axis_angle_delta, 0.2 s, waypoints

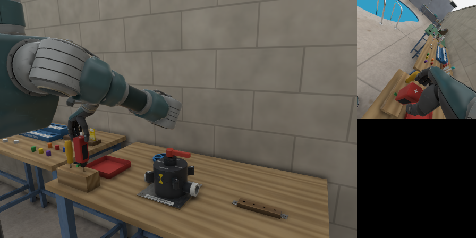R 362 201 225, -1 0 -100, -1 100 0, 64, tips 15 7 125, 21 86 126, 4 86 125, -12 87 122, -27 89 109. Base. Camera -266 -640 538, 84 49 -24, 50 -87 -1

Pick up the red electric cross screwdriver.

position: -0.1 0.0 -2.6; rotation: 0.69 0.72 0.01 0.1; gripper: 6.5; thumb: 0.0 0.0 0.0; index: 0.0 0.0 0.0; middle: 0.0 0.0 0.0; ring: 0.0 0.0 0.0; little: 0.0 0.0 0.0
